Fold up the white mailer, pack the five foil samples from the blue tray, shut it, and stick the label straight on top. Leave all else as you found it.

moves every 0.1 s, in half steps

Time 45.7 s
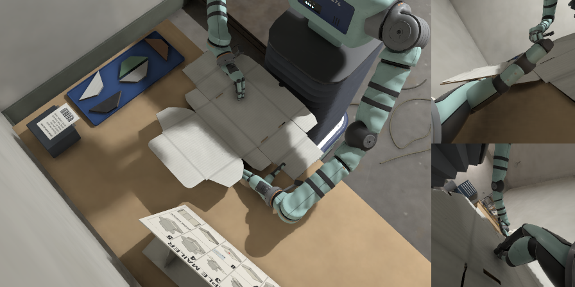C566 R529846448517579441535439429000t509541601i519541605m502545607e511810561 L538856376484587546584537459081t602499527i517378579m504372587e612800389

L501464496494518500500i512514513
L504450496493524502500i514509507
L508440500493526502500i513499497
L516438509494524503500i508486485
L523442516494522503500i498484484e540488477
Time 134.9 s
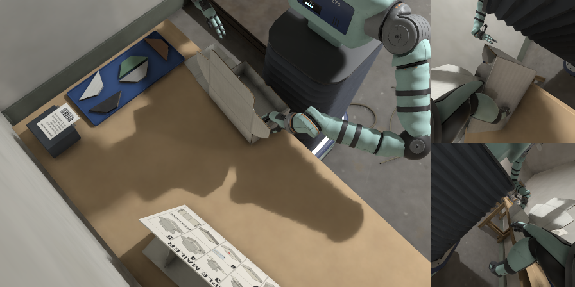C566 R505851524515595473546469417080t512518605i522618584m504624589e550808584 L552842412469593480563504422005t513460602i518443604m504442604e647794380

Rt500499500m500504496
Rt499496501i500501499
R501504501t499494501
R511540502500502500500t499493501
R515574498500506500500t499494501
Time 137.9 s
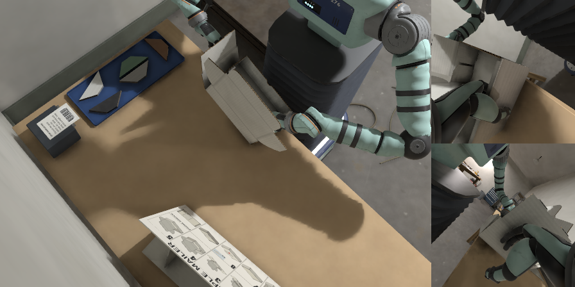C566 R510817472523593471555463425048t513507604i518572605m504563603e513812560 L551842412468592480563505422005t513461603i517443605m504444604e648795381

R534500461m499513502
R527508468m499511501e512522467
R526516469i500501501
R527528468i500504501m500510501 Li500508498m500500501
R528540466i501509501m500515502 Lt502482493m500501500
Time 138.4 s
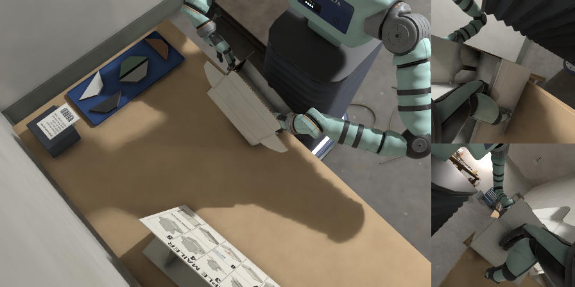C566 R517819462522592468555461426041t513506604i517560605m503560603e516817552 L552842412468592480563505422008t512467604i518448603m504446604e649793380

R529548469i501515501m500522503 Li500505499
R526554469i501522500m500529503 Lm500502499
R501490496500500500500t500506500i501521501m500530505 L500502497500500500500t502475490
Ri501523501m500533505
R505494494i501517500m501526501 L496502504
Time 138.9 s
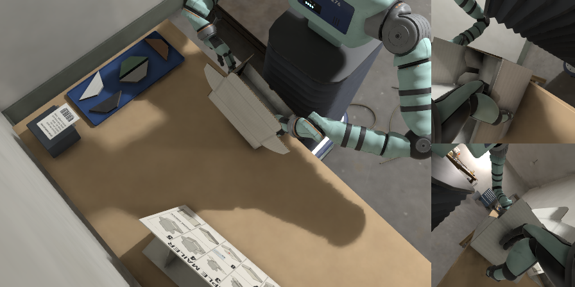C566 R517820460523591465553458427042t513510604i518565605m503566606e518818553 L554842410467593482561507421007t513469605i518451603m504447603e650792380

hold
Lt502478491
R507508496
R506514497m500519500e507506493
R501520501m500518500e513508495
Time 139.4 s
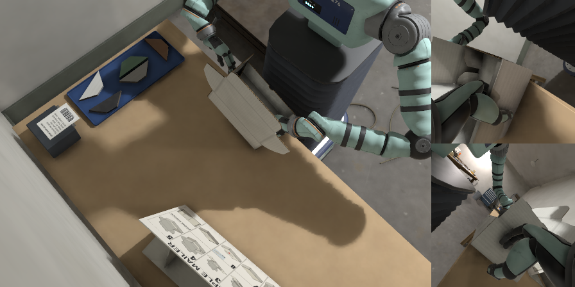C566 R517821461523591466554459426043t513512604i518567605m504568606e518818553 L554842410467593481562506422007t513469605i518450603m504447603e650792380

R499526504i500511501m500517500
R499530504
R500532503i500508500m500513499
R500532503i500507500
R500534503m500510499
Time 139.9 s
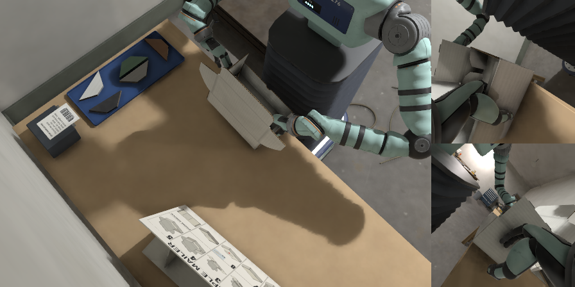C566 R514828464524591465554458427046t513512604i518571606m504572606e521819555 L553842410468593480562505422007t512469605i518451603m504447603e649792380

R500532503i500505500m500509500
R499530501i500503499m500508500
R499528501i500502499m500507500
R500526503i500501499m499507500
R500522503i500499500m499507501
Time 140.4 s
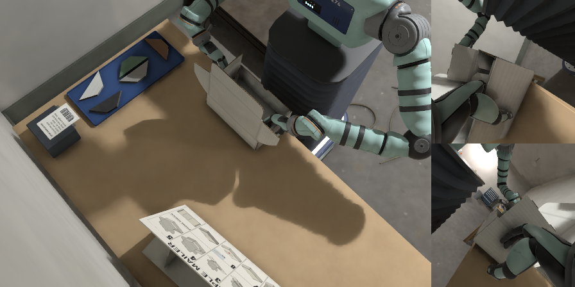C566 R513835465523591466554459427045t513512604i518571605m504568605e525820556 L553842410468593480562504422006t512467604i518449604m504447603e649792380

R501518501m499507501e508504494 Lt504480492i500504498
R501510501i500498500e507504493 Lt504481492
R503504500i500497500m500508501 Li499506498
Ri500496500 Lt504482493
hold
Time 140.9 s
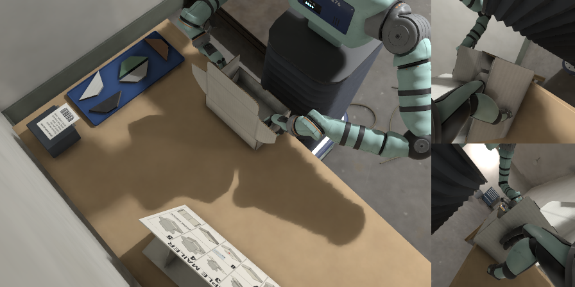C566 R512837466523591466554459426042t513512604i518567605m503566606e526821555 L553842410468593480563505422006t512466604i517449604m504447603e649792380

hold
Rm500508500 L499502504
L499508504
L497510506
R503500500 L497512506
L499512504t503480492i500504499
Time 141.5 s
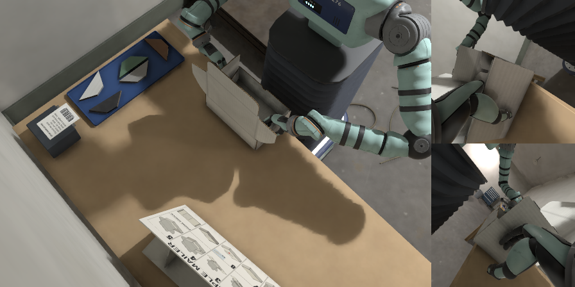C566 R513837466523591466554459426041t513512604i518566605m503566605e526821555 L553842410468593480563505422006t511466604i517449604m504447603e649793380

hold
hold
L497514503
R500500497504494501500t500494500i500505500m501515500
R496500496506486503500i500506500m501516499
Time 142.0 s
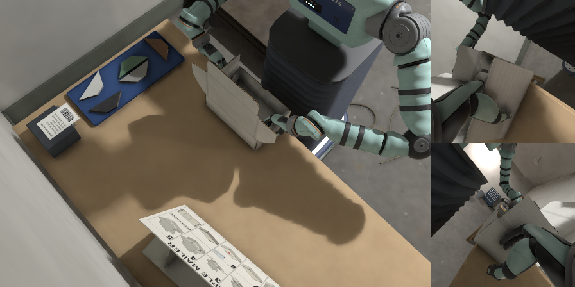C566 R512837466523592468556461427045t512510604i518569605m503567605e525821555 L553842410469593480563505422006t510466604i517449604m504447603e649792380

R491502495507482504500i500505500m501517499
R490502493509480503500m501516499
R491490492507484501500m500515499
R491472495m499515499
R488460495503498503500m499513500
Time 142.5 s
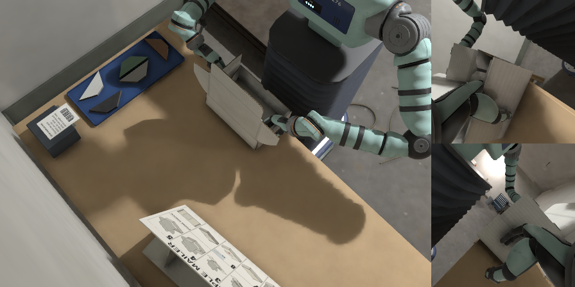C566 R509834465526593475565464433056t513507604i518572605m505578605e515816552 L553843410469593480563505422006t511466604i517449604m504447603e649793380

R484452496m498508500
R480450501m498504500e470480497 L497510506
R477450504m498499500 L499510504t504483493i500507498
R479452502m499497500 L500512503t504483492i501507498
R483456501m499495501
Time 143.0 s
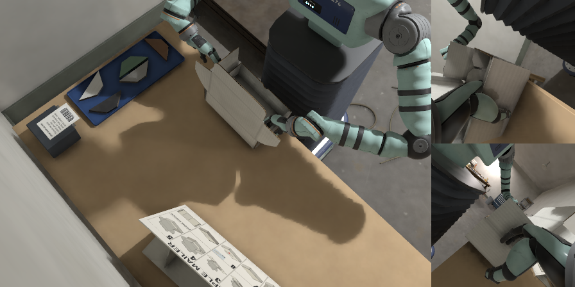C566 R504821465525594476566465433057t513506604i518572605m503580605e506810552 L553843410468593481562505422005t510464604i517446604m504446603e649793380

R489468500m500495501 L500514503
R494484500m500495500
Rm500495500
Rm500496500
hold
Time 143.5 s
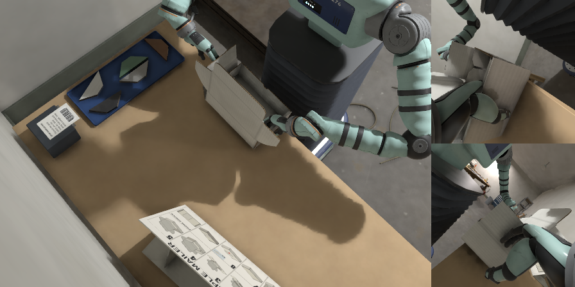C566 R503818465525594476566465433053t512506604i518572605m503572606e503808552 L553843411468593481563505422005t510464604i518446604m504446603e649793380

Rm500498500
hold
R500500500m501500500
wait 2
Rm500501499
hold
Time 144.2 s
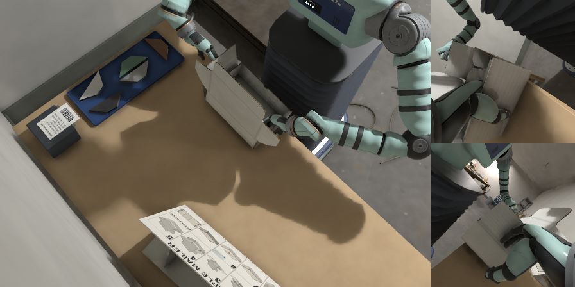C566 R503819465525594475565465433052t513506604i518572605m504571605e503808551 L553843411468593481563505422005t510464604i518446604m504446603e649793380

hold
Rm500502500 L500510503494500497500
L500508503488500492500
L499508504487502491500
L499510504488500489500
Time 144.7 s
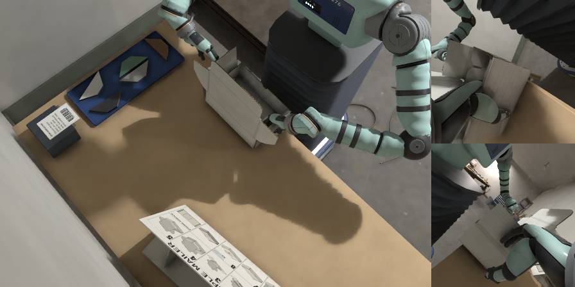C566 R503819465525594476565465433053t513506604i518572605m504572605e503808552 L553843411473593476563498422005t510463603i518446604m504446604e646793380

L500508503488500489500
Rm500501501 L501508501488502489500
hold
Rm500501501 L503508500496500499500
L503508500
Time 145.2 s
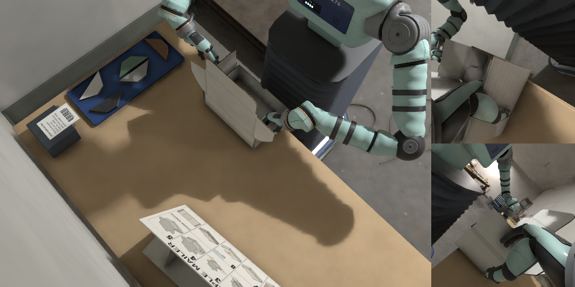C566 R503819465525594475565465433053t513506604i518572605m504572606e503808552 L552843411479593469562488422005t511463603i518445604m504446604e642793379

hold
hold
R523488484500502500500m500501499
R544482464
R545490460e506518467
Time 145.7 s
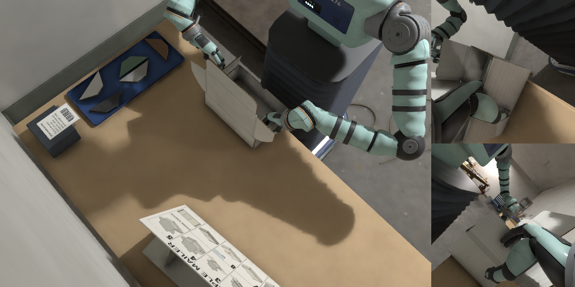C566 R507817461525594475565465432053t513506604i518572605m504572605e503809549 L552843411479593469562488423005t511463603i518445604m504446604e642793379

R537504466
R532516472
R527524474
R526528475
R523532478i500503500m499501501 L503508500
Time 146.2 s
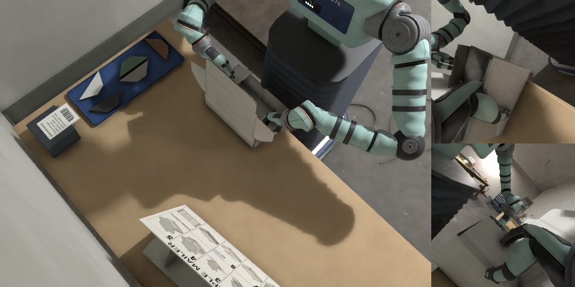C566 R516823453525594475565465432052t513506604i518570605m504573605e507814542 L552843411479593468562488423005t511463603i518445604m504446604e642793379

R519534482i500503500
R512538487
R497540489501500501500e522518488
R484540491503500503500t500504500i500499500
R487524493t500507501i500497500m501498500
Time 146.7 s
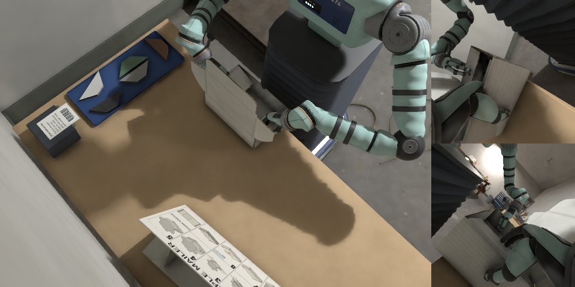C566 R515833450524594476565466432056t513505604i518573605m503574606e512818539 L552843411479593468562488423005t510463603i518445604m504446604e642793379

Rt500508500i500495500m501496499
R500500500i500495500m501495499
Rt500507500
Rt500507500i500496500m500497500
hold
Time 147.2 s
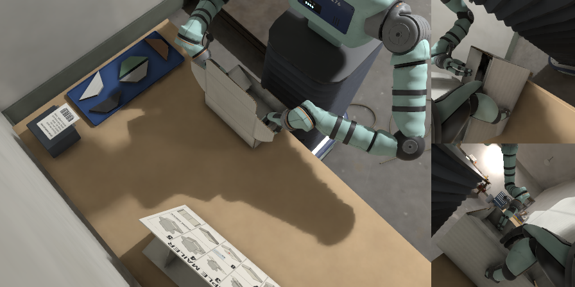C566 R515834449524594476565467432050t513507604i518570605m504571605e512819539 L552843411479593468562488423005t510463603i518445604m504446604e642793379

R501500499501500501500 L503510500
R500506500507500510500
R499514501515502516500
R497520503521502519500t499507500i500495500m500497500
R497522503523500522500i499495500m500496500
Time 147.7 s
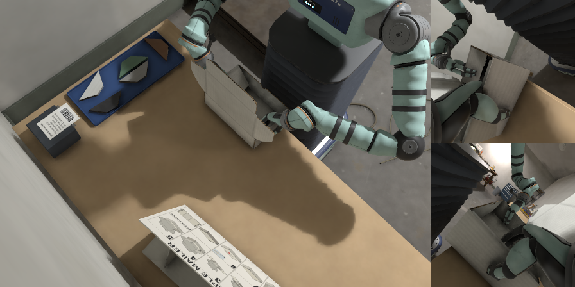C566 R514837450512599488568483428043t513513605i518568605m504568605e509817538 L552843411479593468562488423005t510463603i518445604m504446604e642793379

R497522503525500523500t500505500i500494500m500495500
R496520504523500522500t500505499i500494499
R496518504519500521500t501506499m500496500e488494483
R496516507516500518500t500505499i500495499m500496499
R496508507t500504500m500497500
